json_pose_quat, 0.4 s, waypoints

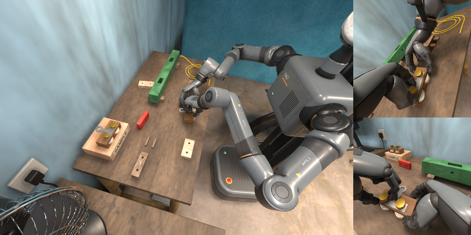R 529 -55 29, -14 56 -82, 99 2 -15, 43, tips 17 16 124, 26 76 124, 6 76 124, -14 43 56. L 519 21 56, -1 0 -100, -72 70 1, 22, tips 17 -28 123, 25 -67 124, 6 -68 124, -13 -41 65. Base. Camera 608 555 674, -1 -62 -78, -100 -6 6
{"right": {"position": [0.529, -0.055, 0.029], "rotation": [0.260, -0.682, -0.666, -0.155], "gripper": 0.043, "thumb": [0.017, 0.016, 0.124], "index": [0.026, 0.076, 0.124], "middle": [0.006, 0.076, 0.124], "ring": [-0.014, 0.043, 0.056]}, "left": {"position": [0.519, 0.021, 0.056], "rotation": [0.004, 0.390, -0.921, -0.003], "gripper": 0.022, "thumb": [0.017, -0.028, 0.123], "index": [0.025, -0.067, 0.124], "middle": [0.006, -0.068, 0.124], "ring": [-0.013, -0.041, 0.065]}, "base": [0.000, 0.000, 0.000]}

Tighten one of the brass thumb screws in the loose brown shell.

{"right": {"position": [0.529, -0.055, 0.030], "rotation": [0.261, -0.682, -0.666, -0.154], "gripper": 0.029, "thumb": [0.018, 0.040, 0.119], "index": [0.025, 0.066, 0.123], "middle": [0.006, 0.064, 0.121], "ring": [-0.013, 0.043, 0.056]}, "left": {"position": [0.521, 0.020, 0.057], "rotation": [0.002, 0.622, -0.783, 0.001], "gripper": 0.003, "thumb": [0.017, -0.032, 0.123], "index": [0.025, -0.064, 0.124], "middle": [0.006, -0.065, 0.124], "ring": [-0.013, -0.041, 0.066]}}
